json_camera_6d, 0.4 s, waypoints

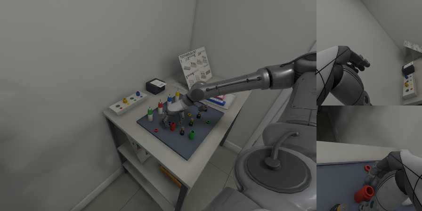R 80 101 690, -1 80 60, -100 0 0, 40, tips 14 23 134, 25 78 136, 6 79 135, -11 44 71. L -460 8 285, 21 22 95, -29 95 -16, 104, tips 9 10 133, 25 -112 135, 6 -113 135, -11 -113 131. Base. Head -32 37. Camera 549, 0 -80 -61
{"right": {"position": [0.080, 0.101, 0.690], "rotation": [0.002, 0.605, -0.797, -1.000, -0.004, -0.005], "gripper": 0.040, "thumb": [0.014, 0.023, 0.134], "index": [0.025, 0.078, 0.136], "middle": [0.006, 0.079, 0.135], "ring": [-0.011, 0.044, 0.071]}, "left": {"position": [-0.460, 0.008, 0.285], "rotation": [0.935, 0.241, -0.260, -0.287, 0.945, -0.156], "gripper": 0.104, "thumb": [0.009, 0.010, 0.133], "index": [0.025, -0.112, 0.135], "middle": [0.006, -0.113, 0.135], "ring": [-0.011, -0.113, 0.131]}, "base": [0.000, 0.000, 0.000], "head": [-0.560, 0.647]}

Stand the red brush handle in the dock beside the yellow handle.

{"right": {"position": [0.080, 0.101, 0.690], "rotation": [0.002, 0.605, -0.796, -1.000, -0.004, -0.005], "gripper": 0.027, "thumb": [0.015, 0.029, 0.134], "index": [0.025, 0.070, 0.136], "middle": [0.006, 0.071, 0.136], "ring": [-0.011, 0.044, 0.071]}, "left": {"position": [-0.461, 0.008, 0.285], "rotation": [0.935, 0.241, -0.260, -0.287, 0.945, -0.156], "gripper": 0.104, "thumb": [0.009, 0.010, 0.133], "index": [0.025, -0.112, 0.135], "middle": [0.006, -0.113, 0.135], "ring": [-0.011, -0.113, 0.131]}, "base": [0.000, 0.000, 0.000], "head": [-0.559, 0.647]}
